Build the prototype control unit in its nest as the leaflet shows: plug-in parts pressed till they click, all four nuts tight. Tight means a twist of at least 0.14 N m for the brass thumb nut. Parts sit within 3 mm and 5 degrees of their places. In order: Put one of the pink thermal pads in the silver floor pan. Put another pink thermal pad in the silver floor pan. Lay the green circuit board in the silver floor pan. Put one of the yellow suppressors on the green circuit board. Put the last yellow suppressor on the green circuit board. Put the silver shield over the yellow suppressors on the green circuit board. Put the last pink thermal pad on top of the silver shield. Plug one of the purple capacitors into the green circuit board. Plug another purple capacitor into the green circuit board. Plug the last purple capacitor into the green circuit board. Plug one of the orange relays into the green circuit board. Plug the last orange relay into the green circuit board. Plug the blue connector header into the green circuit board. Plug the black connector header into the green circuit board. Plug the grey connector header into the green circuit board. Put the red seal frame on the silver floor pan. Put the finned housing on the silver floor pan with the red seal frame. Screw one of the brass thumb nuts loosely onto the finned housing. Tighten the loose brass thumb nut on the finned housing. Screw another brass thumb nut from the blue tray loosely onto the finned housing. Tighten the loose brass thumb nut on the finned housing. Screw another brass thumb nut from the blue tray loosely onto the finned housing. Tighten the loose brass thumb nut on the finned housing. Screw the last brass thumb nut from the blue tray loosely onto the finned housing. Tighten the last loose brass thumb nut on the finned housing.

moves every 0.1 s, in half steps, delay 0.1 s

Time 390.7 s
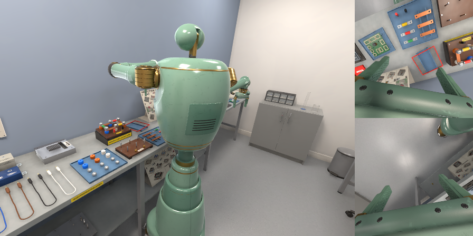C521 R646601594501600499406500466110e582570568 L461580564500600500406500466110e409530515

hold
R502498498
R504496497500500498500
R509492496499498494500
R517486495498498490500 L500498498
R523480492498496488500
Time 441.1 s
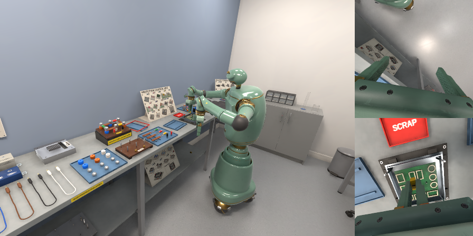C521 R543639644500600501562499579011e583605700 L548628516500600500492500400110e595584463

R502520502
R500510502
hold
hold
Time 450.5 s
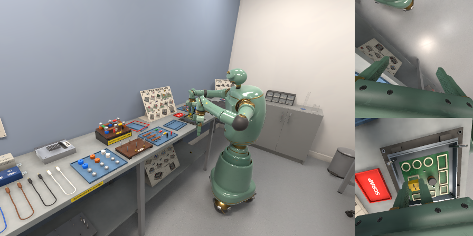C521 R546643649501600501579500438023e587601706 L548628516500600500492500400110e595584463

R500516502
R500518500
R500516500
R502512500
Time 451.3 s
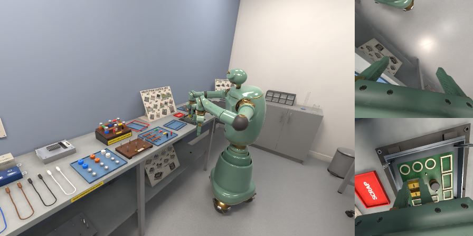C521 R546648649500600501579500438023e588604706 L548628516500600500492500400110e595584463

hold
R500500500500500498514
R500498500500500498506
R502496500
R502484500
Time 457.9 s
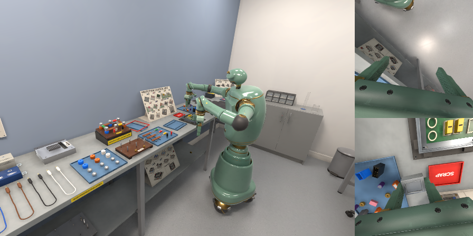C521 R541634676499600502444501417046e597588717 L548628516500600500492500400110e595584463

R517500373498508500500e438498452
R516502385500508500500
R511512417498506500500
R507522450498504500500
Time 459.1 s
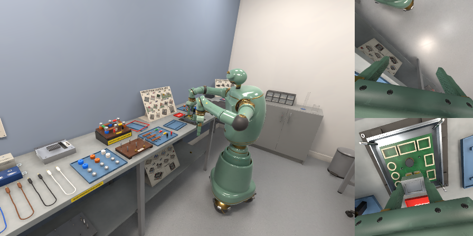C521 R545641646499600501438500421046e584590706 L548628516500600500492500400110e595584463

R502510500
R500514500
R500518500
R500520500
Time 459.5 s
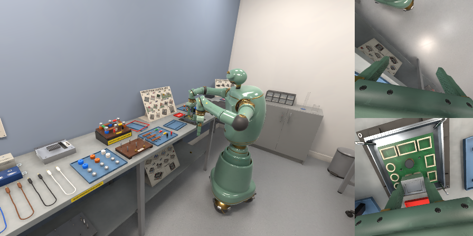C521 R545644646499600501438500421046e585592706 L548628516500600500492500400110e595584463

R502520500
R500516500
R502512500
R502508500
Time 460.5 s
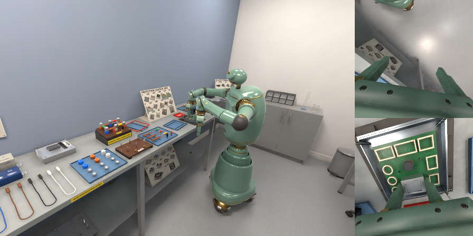C521 R545648646499600501438500421058e585595706 L548628516500600500492500400110e595584463

R500498500
R500494500
R500482500
R502466502
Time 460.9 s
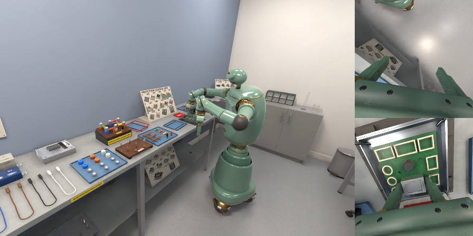C521 R545647646499600501438500421052e585594706 L548628516500600500492500400110e595584463

R503446504
R502436510500498500480e503468506
R502450532500492500500
R501474559500484500500
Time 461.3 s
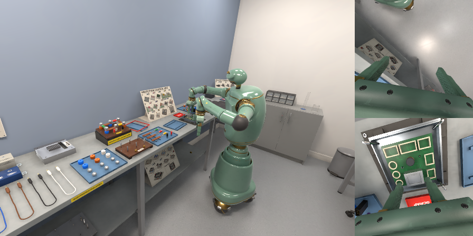C521 R545636648499600501439500421034e586588708 L548628516500600500492500400110e595584463

R502490589500476498500
R502498609500470498500
R502500624502468500500
R503500626502468500500
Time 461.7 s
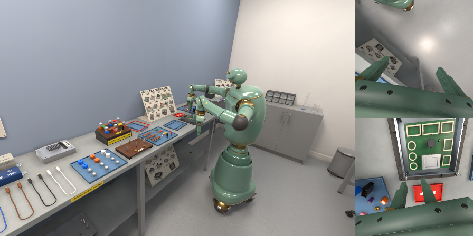C521 R545634668499600500455500410032e599589718 L548628516500600500492500400110e595584463

R503500626500468500500
R501500626500466500500
R501500628502466500500
R503500628502466500500
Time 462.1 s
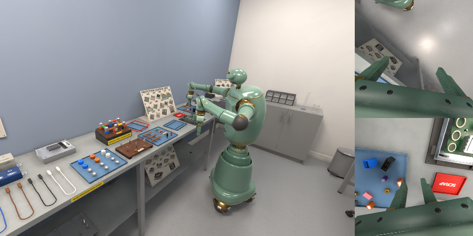C521 R545634695499600500478499402032e612590725 L548628516500600500492500400110e595584463

R503498628502466500500
R502498624502468500500
R501500618502468500500
R500504610502470502500
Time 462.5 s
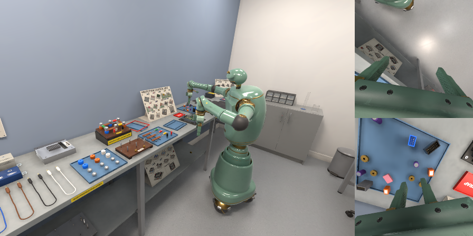C521 R546634722500600499503499400032e618590727 L548628516500600500492500400110e595584463

R501520583502478502500
R500536555502486500500
R499548527502492500500
R498556509
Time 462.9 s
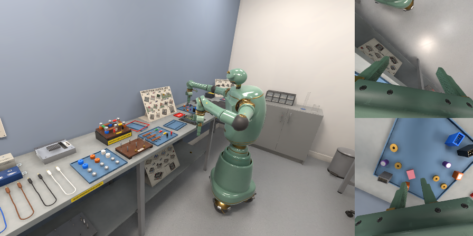C521 R547640738500600499518499402032e617592726 L548628516500600500492500400110e595584463

R498550498
R500538498
R500522498
R500510500
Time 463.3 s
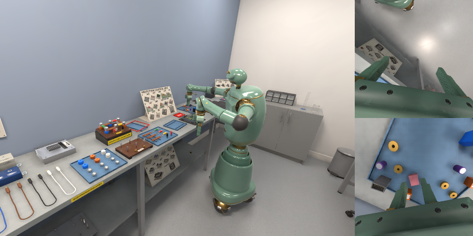C521 R547649739500600500518500402032e617595726 L548628516500600500492500400110e595584463

R500502498
hold
hold
hold
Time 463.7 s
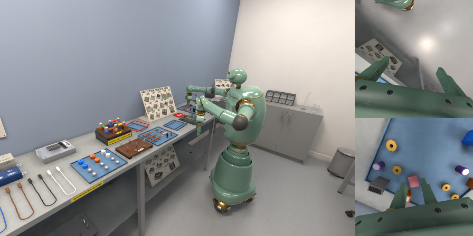C521 R546650739500600500518500402032e617595726 L548628516500600500492500400110e595584463

R500504502
R500512502
R500516500
R500514500
R502510500
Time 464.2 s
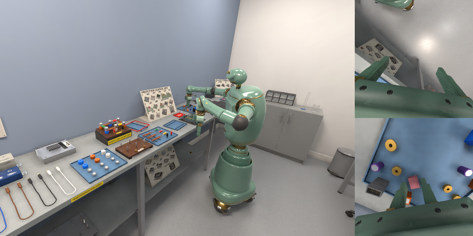C521 R546653739500600500518500402032e617596726 L548628516500600500492500400110e595584463

hold
R500500500
R500500500
R500500500500502500468
hold
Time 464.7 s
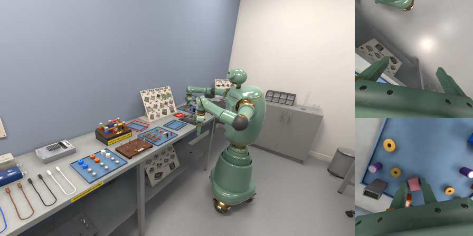C521 R546654739500600500518500402032e617597726 L548628516500600500492500400110e595584463

hold
hold
hold
hold
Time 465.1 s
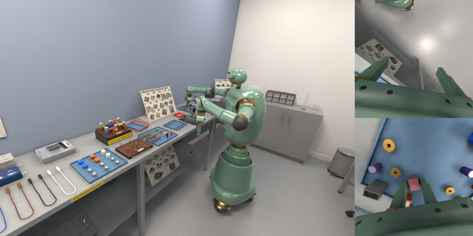C521 R546654739500600500518500402021e617597726 L548628516500600500492500400110e595584463

hold
hold
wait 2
R502482500
R502460500
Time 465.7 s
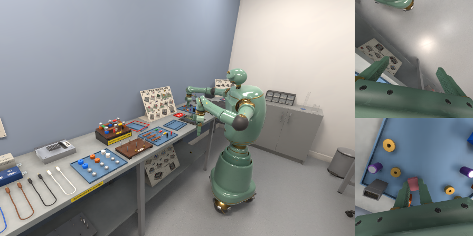C521 R546653739500600500518500402021e617596726 L548628516500600500492500400110e595584463

R502432498500498500500
R502416489500496500500
R502428467502492500500
R501454441500488500500
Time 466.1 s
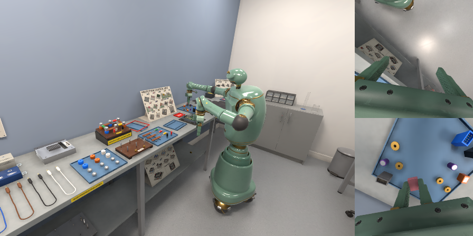C521 R546638736499600501521501402021e618592727 L548628516500600500492500400110e595584463

R500478411500480498500
R500492388500474498500
R500498376500472498500
R499500372498472498500
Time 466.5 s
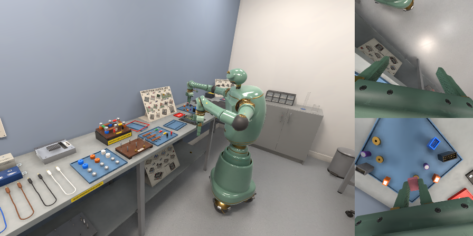C521 R546635714500600502537502407021e616592726 L548628516500600500492500400110e595584463

R499500372498472498500
R501502370498470498500
R501502372498470498500
R501500370498470500500
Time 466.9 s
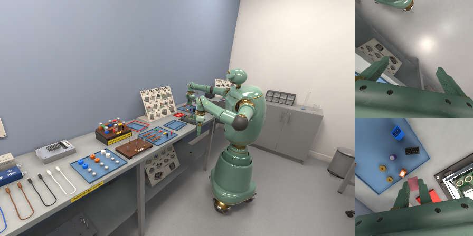C521 R545635687500600501556501417021e607593722 L548628516500600500492500400110e595584463

R501500370500472500500
R499498374500472498500
R500498380498472498500
R500500390498476500500e437510444
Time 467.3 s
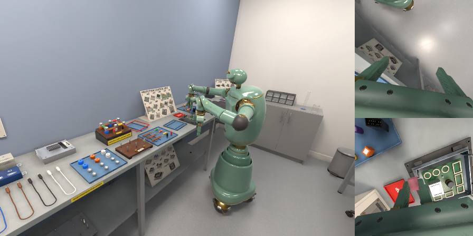C521 R545635660501600501572500430021e592594712 L548628516500600500492500400110e595584463

R501506414498482500500
R502510443500488500500
R501512471500492500500
R500512490
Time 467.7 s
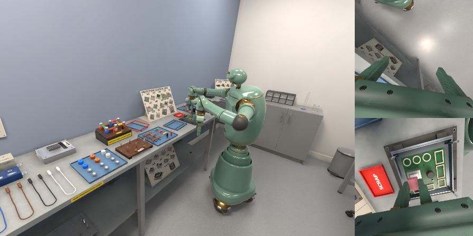C521 R545637646501600501579500438021e584596704 L548628516500600500492500400110e595584463

R500508500
R502504502
hold
hold
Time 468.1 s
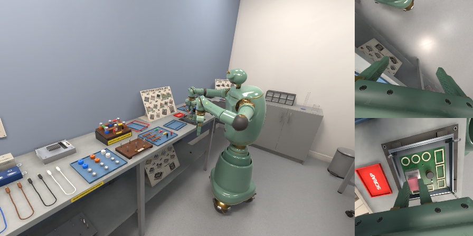C521 R545638646501600501579500439021e584597704 L548628516500600500492500400110e595584463

hold
R500502500
R500504500
R500510500500502500500
R500516500
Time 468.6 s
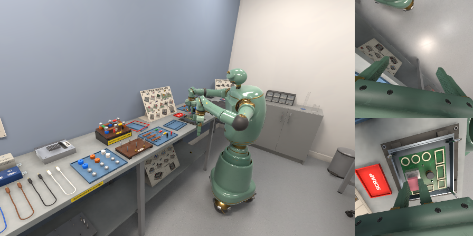C521 R545640646501600501579500438021e584598704 L548628516500600500492500400110e595584463

R500518500
R500518500
R500512500
R502506500
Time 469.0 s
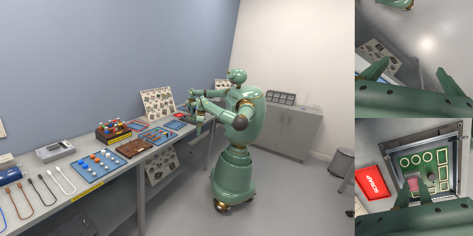C521 R545643646501600501578500438021e585600704 L548628516500600500492500400110e595584463

R502502500
hold
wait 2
R502498502500500500514
R502498502500500500506
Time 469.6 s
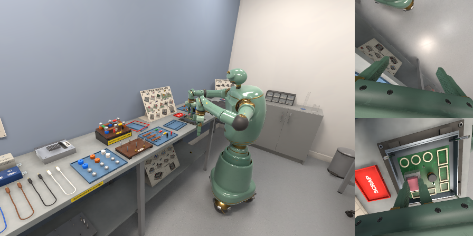C521 R545644646501600501578500438035e585600704 L548628516500600500492500400110e595584463

R500496500
R500488500
R502478500
R502464502
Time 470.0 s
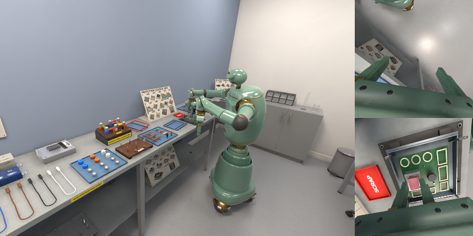C521 R545641646501600501578500438027e585598704 L548628516500600500492500400110e595584463

R502456510500502500500
R503466530500510500500
R508482553500518500500e530490533
R511494583500526500500e552498550
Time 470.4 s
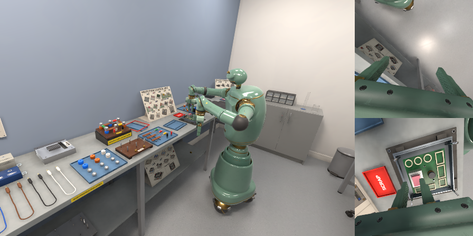C521 R545634653501600501574500433027e588594709 L548628516500600500492500400110e595584463

R513498607500534500500e570496558
R515498617500538500500e577494557
R514498621500540500500
R514500623500540500500
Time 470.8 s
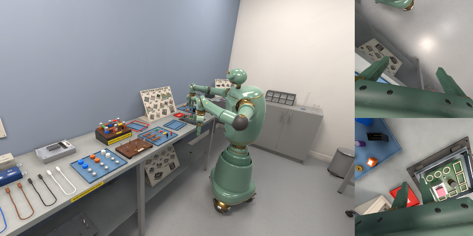C521 R548634677500600500553500415027e604592721 L548628516500600500492500400110e595584463

R514500621500540500500
R516500621500540500500
R515502613502536500500
R511510594502530500500
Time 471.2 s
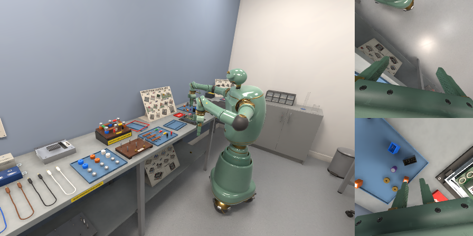C521 R552634703500600500526500404027e618590727 L548628516500600500492500400110e595584463

R508522568502522500500
R505534538500512502500
R501542514
R501540504502502500500
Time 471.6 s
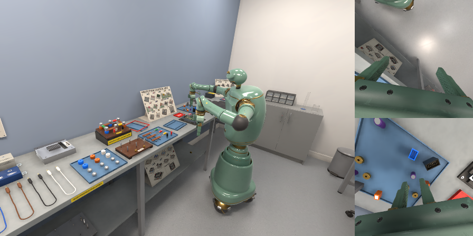C521 R553641712500600500516500401027e623591728 L548628516500600500492500400110e595584463

R500532500
R500520500
R502508498
R502502500
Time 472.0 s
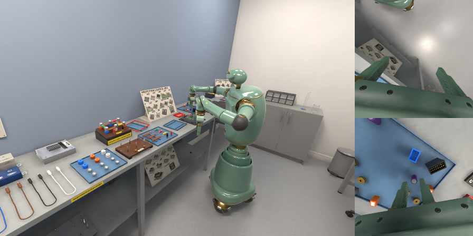C521 R553646712501600501515500401027e623592728 L548628516500600500492500400110e595584463

hold
R500500500
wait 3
R500508500
R500518500498498500500
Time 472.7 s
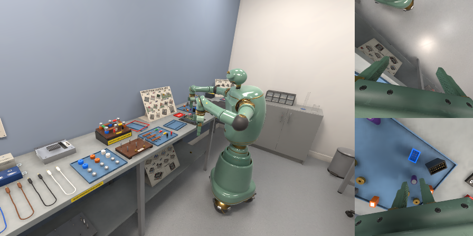C521 R553647712500600501515500401027e623593728 L548628516500600500492500400110e595584463

R502524500
R502524500
R502516500
R500508498
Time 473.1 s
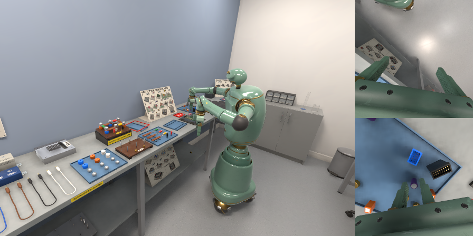C521 R553652712500600500516500401027e623594728 L548628516500600500492500400110e595584463

R500502500
hold
hold
R502500500500500502473
hold
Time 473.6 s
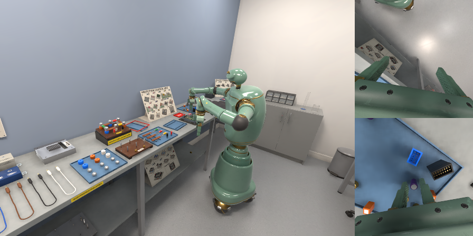C521 R553652712500600500516500401027e623594728 L548628516500600500492500400110e595584463

hold
R500498500
hold
hold
R502482500
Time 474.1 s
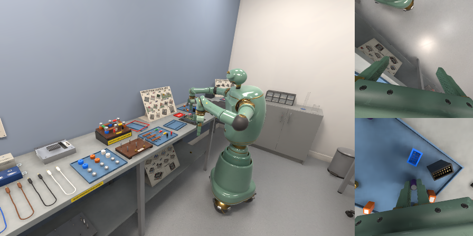C521 R553652712500600500516500401014e623594728 L548628516500600500492500400110e595584463

R502462500
R502436498500502500500
R501420492500504498500
R501426471500512498500
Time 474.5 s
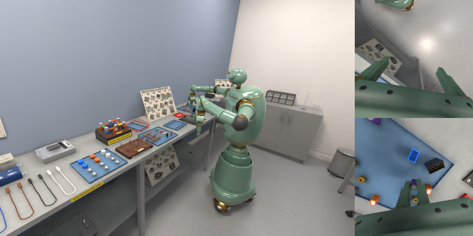C521 R553640712499600500515500401014e623591728 L548628516500600500492500400110e595584463

R499450447500522500500
R497474419500534500500
R495492395500544498500
R495498381500550498500
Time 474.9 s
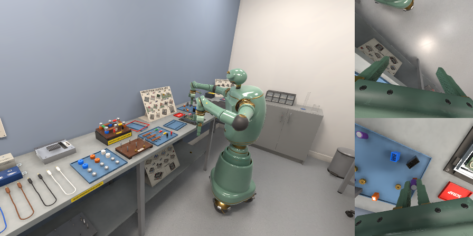C521 R552633695500600500491500400014e616590726 L548628516500600500492500400110e595584463

R496500379500552500500
R496498379498552500500
R497500383498552500500
R497504397498546500500
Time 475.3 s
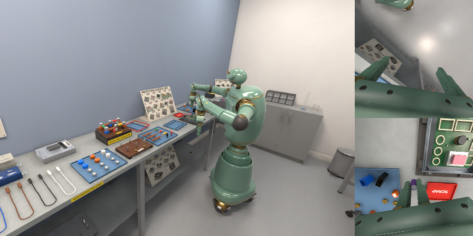C521 R551634670500600501454501411014e601588719 L548628516500600500492500400110e595584463

R497510419498536500500
R499522449498522500500
R500530476498510500500
R500532490498504500500
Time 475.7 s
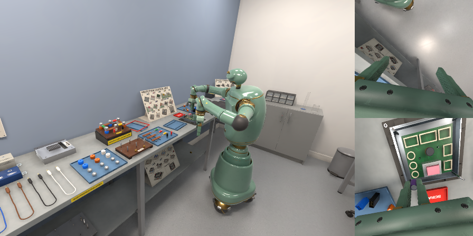C521 R550638657500600501439501421014e593589714 L548628516500600500492500400110e595584463

R500526498
R500516500
R500508502
hold
